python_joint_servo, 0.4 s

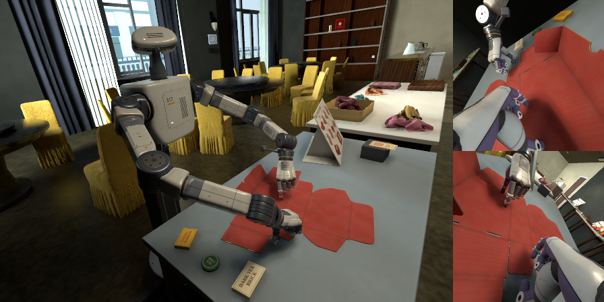R joints 65 31 -82 48 119 -49 -70, 674 -189 11, 4 9 -99, 40 91 10, 27, tips 17 17 106, 16 76 108, 6 43 74, -10 40 66, -21 39 59. L joints 59 26 -73 72 86 -52 -41, 593 47 16, 1 -1 -100, -26 97 -1, 49, tips 15 -1 124, 15 -87 125, 6 -44 73, -9 -41 64, -21 -39 58. Torso joints 694. Base. Camera 830 -784 597, -47 79 -40, 87 48 -8
right.servo_j([1.140, 0.541, -1.425, 0.844, 2.077, -0.863, -1.214])
right.gripper.move(0.027)
right.move_thumb(0.017, 0.017, 0.106)
right.move_index(0.016, 0.076, 0.108)
right.move_middle(0.006, 0.043, 0.074)
right.move_ring(-0.010, 0.040, 0.066)
right.move_little(-0.021, 0.039, 0.059)
left.servo_j([1.022, 0.460, -1.282, 1.262, 1.509, -0.910, -0.720])
left.gripper.move(0.049)
left.move_thumb(0.015, -0.001, 0.124)
left.move_index(0.015, -0.087, 0.125)
left.move_middle(0.006, -0.044, 0.073)
left.move_ring(-0.009, -0.041, 0.064)
left.move_little(-0.021, -0.039, 0.058)
torso.move(0.694)
base.move(0.000, 0.000, 0.000)

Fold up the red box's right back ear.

right.servo_j([1.113, 0.484, -1.404, 0.755, 2.081, -0.870, -1.263])
right.move_thumb(0.016, 0.018, 0.106)
right.move_middle(0.007, 0.043, 0.074)
right.move_little(-0.021, 0.039, 0.060)
left.servo_j([0.995, 0.441, -1.288, 1.205, 1.520, -0.898, -0.768])
left.gripper.move(0.047)
left.move_thumb(0.015, -0.004, 0.124)
left.move_index(0.015, -0.090, 0.125)
left.move_ring(-0.010, -0.041, 0.064)
torso.move(0.692)
